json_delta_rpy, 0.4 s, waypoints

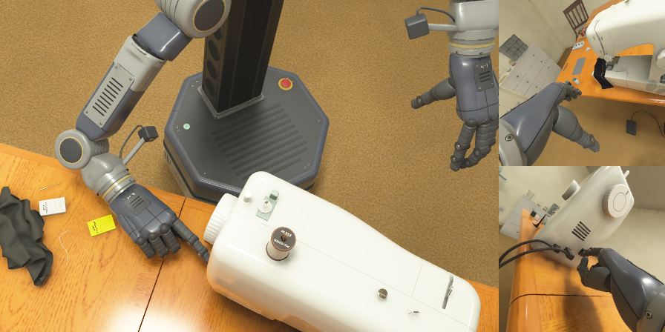R 410 -451 20, 63 17 -76, 73 20 65, 0, tips 33 78 94, 30 113 120, 6 40 64, -10 38 59, -22 37 55. L 484 -42 225, 1 -9 -100, -100 9 -1, 96, tips 15 12 123, 21 -106 124, 4 -106 125, -13 -107 122, -28 -104 102. Camera 646 -570 889, -33 31 -89, 50 86 12

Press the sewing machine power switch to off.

{"right": {"position": {"x": -64.2, "y": -25.3, "z": 41.4}, "rotation": {"roll": -0.1, "pitch": 0.1, "yaw": 0.0}, "thumb": {"thumb_x": 0.7, "thumb_y": 0.2, "thumb_z": 0.8}, "index": {"index_x": -1.0, "index_y": -2.2, "index_z": 0.7}, "middle": {"middle_x": 0.0, "middle_y": 0.0, "middle_z": -0.1}, "ring": {"ring_x": 0.0, "ring_y": 0.1, "ring_z": -0.1}, "little": {"little_x": 0.2, "little_y": 0.0, "little_z": -0.1}}, "left": {"position": {"x": -1.1, "y": 0.1, "z": 0.4}, "rotation": {"roll": 0.0, "pitch": -0.1, "yaw": -0.1}}}
